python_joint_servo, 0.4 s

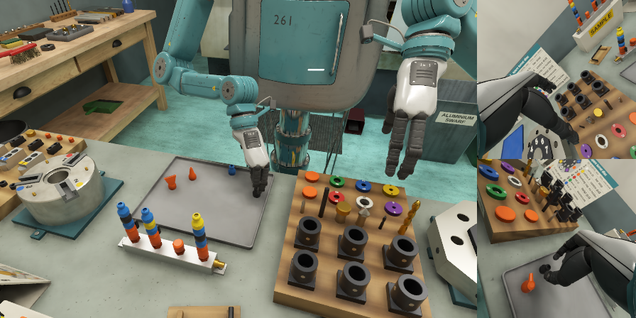R joints 19 26 -57 116 8 -70 34, 354 -45 51, 0 0 -100, 87 50 0, 18, tips 15 24 124, 15 70 125, 7 44 74. L joints 39 40 -37 134 31 -105 53, 417 193 248, 0 0 -100, -100 0 0, 96, tips 15 12 123, 21 -106 124, 4 -106 125. Torso joints 430. Base. Camera 844 64 533, -74 -23 -63, -28 96 -2
right.servo_j([0.335, 0.454, -0.996, 2.026, 0.143, -1.228, 0.595])
right.gripper.move(0.018)
right.move_thumb(0.015, 0.024, 0.124)
right.move_index(0.015, 0.070, 0.125)
right.move_middle(0.007, 0.044, 0.074)
left.servo_j([0.683, 0.690, -0.639, 2.342, 0.549, -1.832, 0.928])
left.gripper.move(0.096)
left.move_thumb(0.015, 0.012, 0.123)
left.move_index(0.021, -0.106, 0.124)
left.move_middle(0.004, -0.106, 0.125)
torso.move(0.430)
base.move(0.000, 0.000, 0.000)

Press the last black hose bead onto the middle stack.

right.servo_j([0.323, 0.451, -1.000, 1.995, 0.130, -1.192, 0.594])
right.gripper.move(0.012)
right.move_thumb(0.015, 0.029, 0.124)
right.move_index(0.015, 0.065, 0.125)
right.move_middle(0.007, 0.044, 0.075)
